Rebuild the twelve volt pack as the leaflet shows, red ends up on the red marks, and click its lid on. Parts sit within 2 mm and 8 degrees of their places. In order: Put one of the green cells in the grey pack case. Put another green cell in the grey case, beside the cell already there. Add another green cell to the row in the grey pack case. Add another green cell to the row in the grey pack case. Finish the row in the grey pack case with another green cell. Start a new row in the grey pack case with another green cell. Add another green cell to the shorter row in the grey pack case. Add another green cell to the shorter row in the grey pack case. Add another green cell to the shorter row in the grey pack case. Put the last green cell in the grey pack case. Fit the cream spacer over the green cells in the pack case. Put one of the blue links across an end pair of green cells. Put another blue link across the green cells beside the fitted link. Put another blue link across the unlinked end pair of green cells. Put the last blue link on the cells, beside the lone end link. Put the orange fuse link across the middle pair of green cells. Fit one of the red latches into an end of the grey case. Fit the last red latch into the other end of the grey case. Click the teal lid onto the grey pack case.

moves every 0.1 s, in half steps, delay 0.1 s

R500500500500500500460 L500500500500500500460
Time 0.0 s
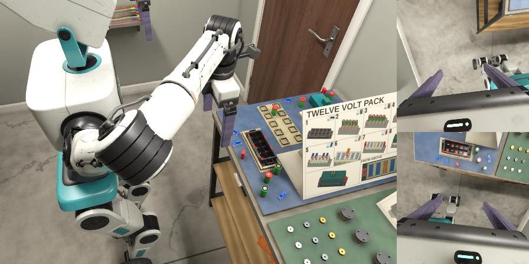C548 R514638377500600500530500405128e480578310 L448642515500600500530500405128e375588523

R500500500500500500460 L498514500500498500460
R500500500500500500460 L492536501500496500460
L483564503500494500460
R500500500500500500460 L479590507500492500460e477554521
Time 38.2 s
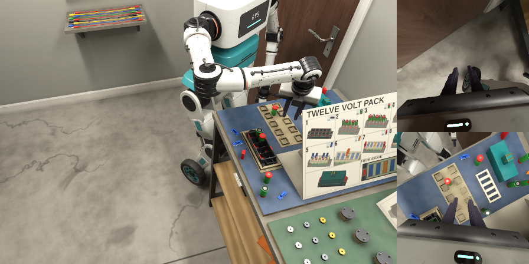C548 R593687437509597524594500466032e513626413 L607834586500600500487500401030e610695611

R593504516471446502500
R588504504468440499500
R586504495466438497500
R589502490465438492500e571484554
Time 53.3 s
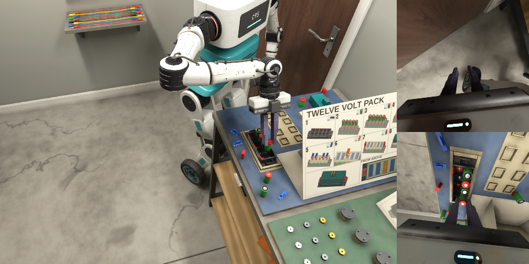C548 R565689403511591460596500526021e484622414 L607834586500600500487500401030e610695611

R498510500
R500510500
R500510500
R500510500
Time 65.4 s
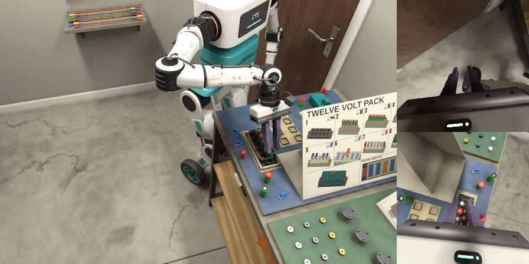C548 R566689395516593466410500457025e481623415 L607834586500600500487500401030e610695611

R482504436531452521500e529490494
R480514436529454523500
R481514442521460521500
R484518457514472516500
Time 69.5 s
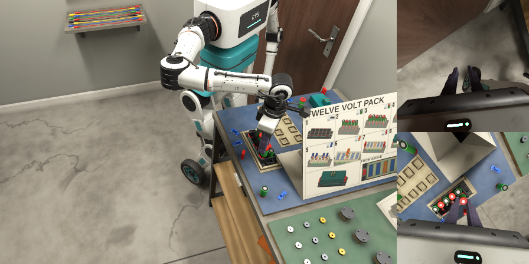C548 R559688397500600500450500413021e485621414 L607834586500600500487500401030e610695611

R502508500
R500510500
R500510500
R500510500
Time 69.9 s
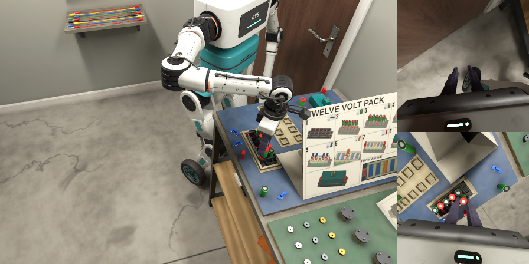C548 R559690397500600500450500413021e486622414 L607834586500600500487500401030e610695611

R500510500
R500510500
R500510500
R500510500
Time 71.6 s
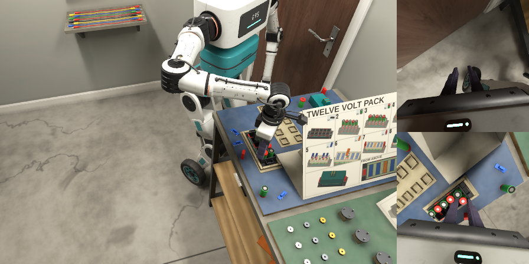C548 R559696397500600500450500413025e485624414 L607834586500600500487500401030e610695611

hold
hold
R500480500
R499460494e500482502
R497454465
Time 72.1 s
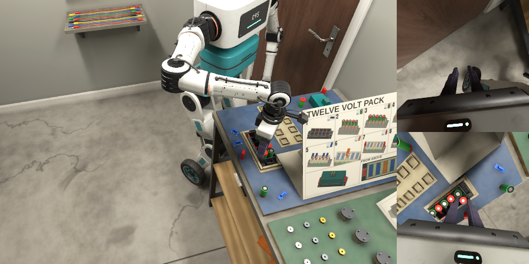C548 R559693397500600500450500413025e485624414 L607834586500600500487500401030e610695611

R492464434500500500507
R490486405
R487504391
R488512395
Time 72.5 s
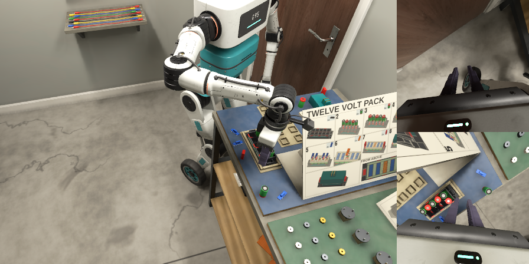C548 R557687381500600501450501414025e488621414 L607834586500600500487500401030e610695611

R490512407
R492514432
R497516457
R499510480
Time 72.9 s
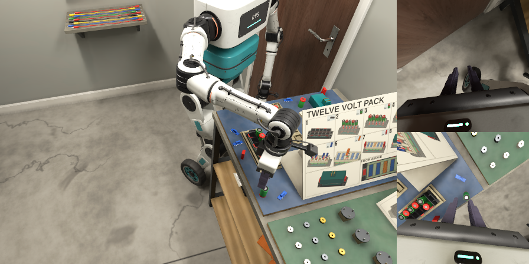C548 R554690364500600501450501414032e497623412 L607834586500600500487500401030e610695611

hold
hold
R498514498498498502500e500498500
R497530495e500504500
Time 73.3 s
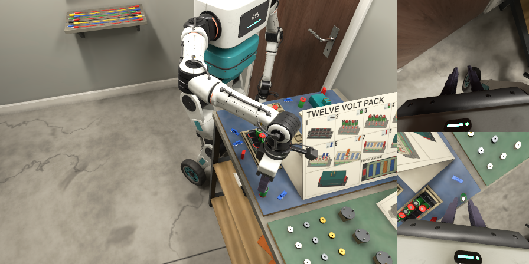C548 R554691362500600500450500413032e498624412 L607834586500600500487500401030e610695611

R498532498e502508498
R498528500
R502516500
hold
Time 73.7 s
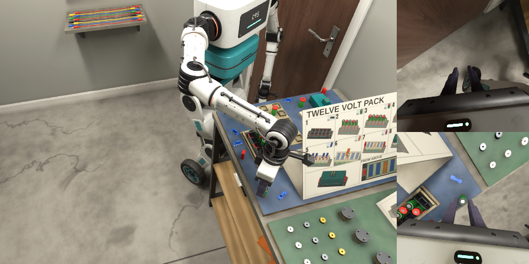C548 R554698362500600500451499413032e498625412 L607834586500600500487500401030e610695611

hold
R500498500500500500468
hold
hold
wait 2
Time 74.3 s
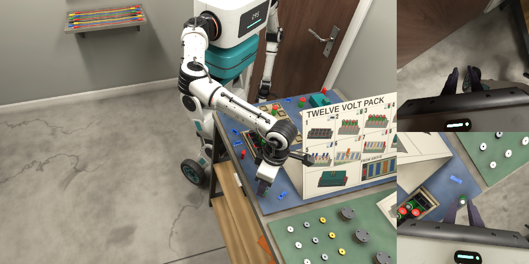C548 R554698362500600500451500413021e498625412 L607834586500600500487500401030e610695611

hold
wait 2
R500480502
R499454506
R502430525
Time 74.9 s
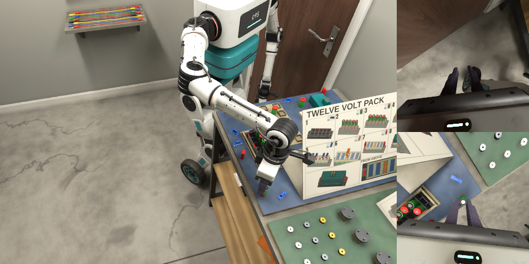C548 R554695362500600500451499413021e498625412 L607834586500600500487500401030e610695611

R503424547
R505446582
R507476610e450490506
R507492623e456490507
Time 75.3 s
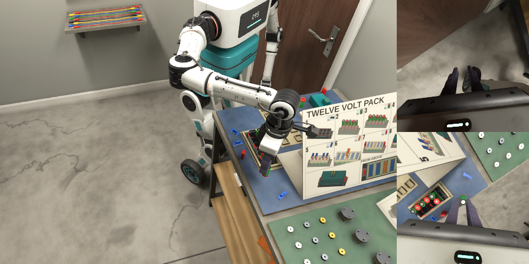C548 R555682375500600498451498413021e491620413 L607834586500600500487500401030e609695611

R507498621504502499500
R506510604
R503524583
R503534547
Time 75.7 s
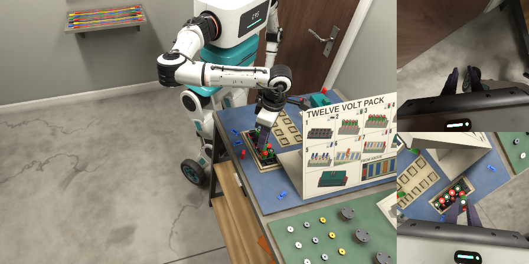C548 R557683399500600499450499413021e483619415 L607834586500600500487500401030e609695611

R503534517
R502524502
hold
hold
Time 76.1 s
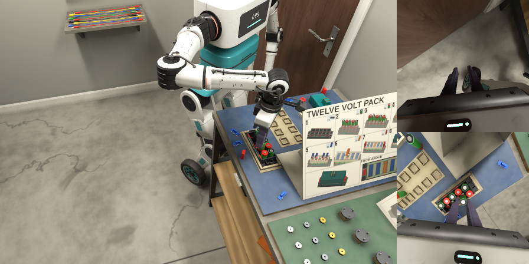C548 R557689403500600500450500413021e483621415 L607834586500600500487500401030e610695611

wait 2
R500502498
R500506498
R500510500
R500510500
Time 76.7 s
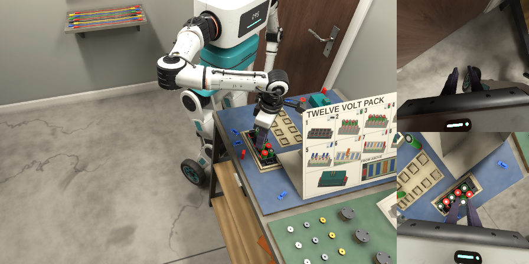C548 R557689403500600500450500413021e483622414 L607834586500600500487500401030e610695611

R500510500
R500510500
R500510500
R500510500
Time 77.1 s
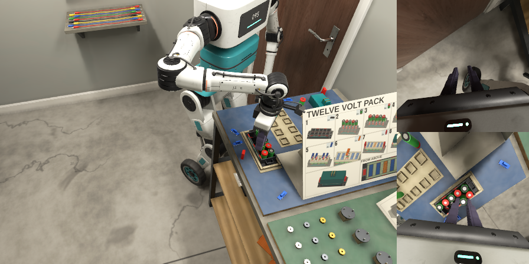C548 R557692403500600500450500413021e483623414 L607834586500600500487500401030e610695611

R500510500
R500510500
R500510500
R500510500
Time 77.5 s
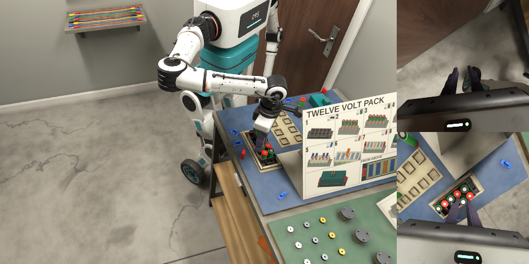C548 R557694403500600500450500413021e483623414 L607834586500600500487500401030e610695611

R500510500
R500508500
hold
hold
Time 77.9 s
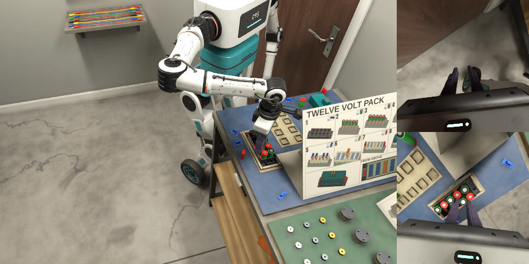C548 R557696403500600500450500413021e483624414 L607834586500600500487500401030e610695611

R500500500500500500510
R500500500500500500504
hold
hold
hold
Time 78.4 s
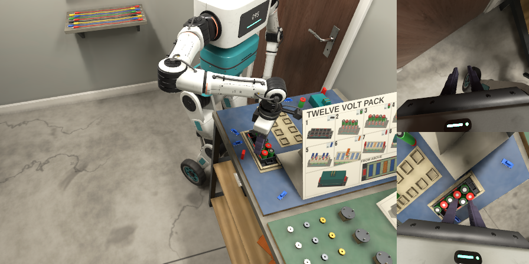C548 R557696403500600500450500413025e483624414 L607834586500600500487500401030e609695611

hold
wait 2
R500480500
R503460505
R522454528e518476499
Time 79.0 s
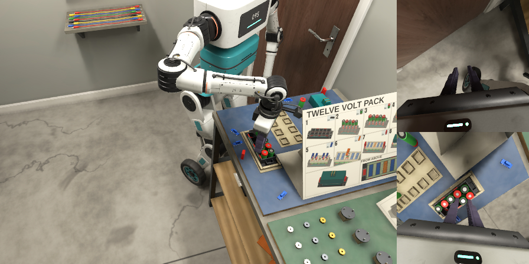C548 R557693403501600500450500413025e483623414 L607834586500600500487500401030e610695611

R542462553500500502507
R559478574
R569496588
R575504593e581488499
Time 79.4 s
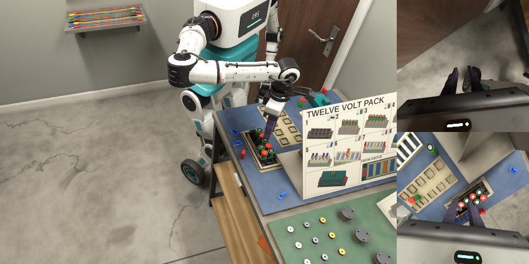C548 R568686415500600499450499414032e491619413 L607834586500600500487500401030e609695611

R575506593e588482506
R575506593
R575504593
R575504593
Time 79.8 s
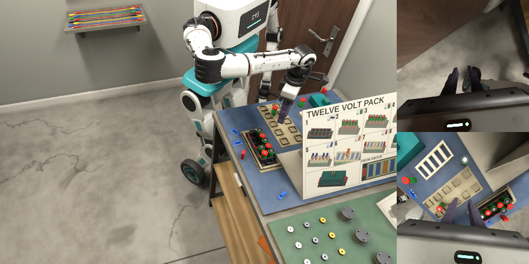C548 R584687435499600499450499414032e510616414 L607834586500600500487500401030e610695611

R575506593e594492531
R575504593e593490539
R573504590
R568506583
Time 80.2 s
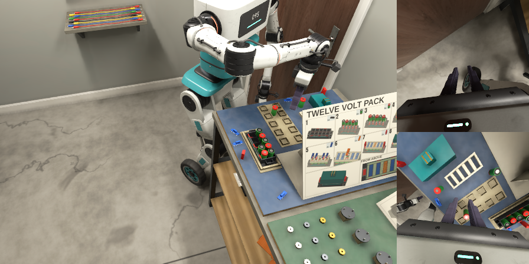C548 R603689458499600499450499414032e537614423 L607834586500600500487500401030e610695611

R559506574
R542510553
R525512532
R512508512
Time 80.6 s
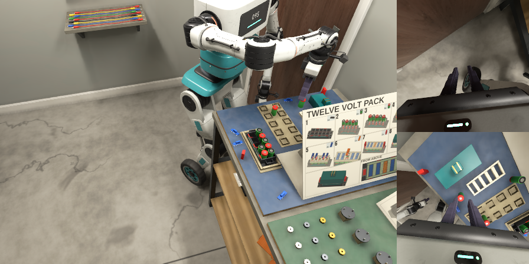C548 R612690469499600499450499414032e548616430 L607834586500600500487500401030e610695611

R504504503
hold
R500500500
R500502500
R496514501502498498500
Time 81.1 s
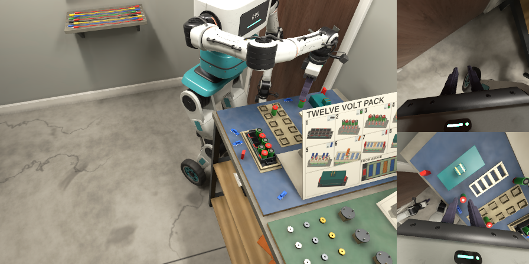C548 R613691470500600500450499414032e550616431 L607834586500600500487500401030e610695611

R491526503e493506493
R494530501
R500526502
R502516502
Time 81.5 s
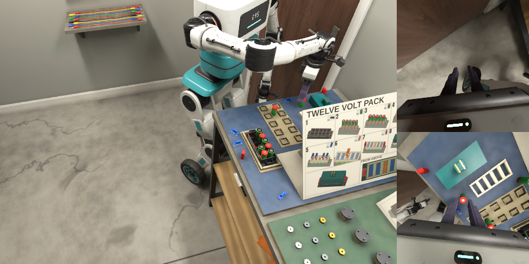C548 R612696470500600501451501413032e549618430 L607834586500600500487500401030e610695611

hold
hold
R498500500500500500468
hold
hold
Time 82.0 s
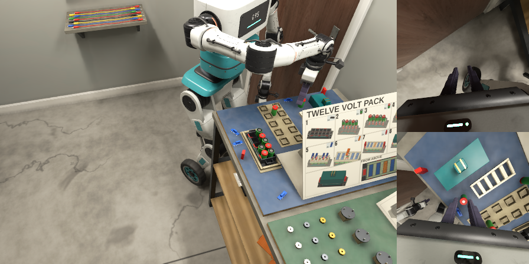C548 R612698471500600501451501413032e549619430 L607834586500600500487500401030e610695611

hold
hold
hold
R500476500
R499452496
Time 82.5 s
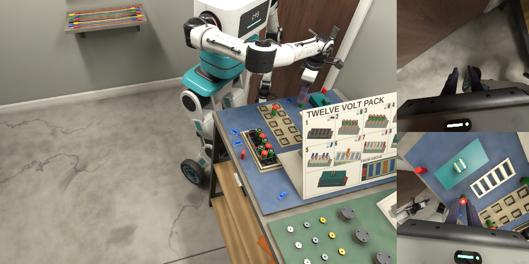C548 R612698470500600501451501413021e549619430 L607834586500600500487500401030e610695611

R485432481
R465426462
R443448436e430472459
R424480417e411488450
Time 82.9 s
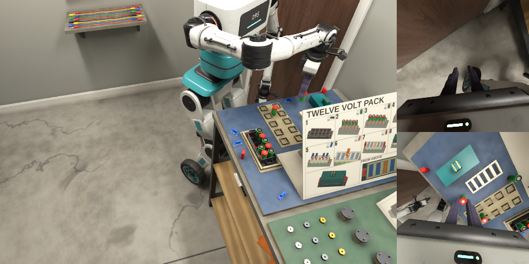C548 R609684466501600500451501413021e544613427 L607834586500600500487500401030e610695611

R417496408e397502447
R416498406e394510455
R416498406e394512465
R416498406498500502500e395510475
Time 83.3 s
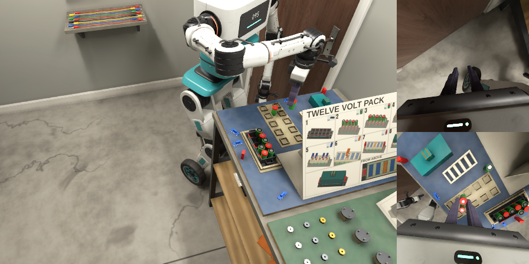C548 R591682448501600501451501413021e521613417 L607834586500600500487500401030e609695611

R416498406e397512484
R417498408e400518490
R418498406e405514499
R419500408
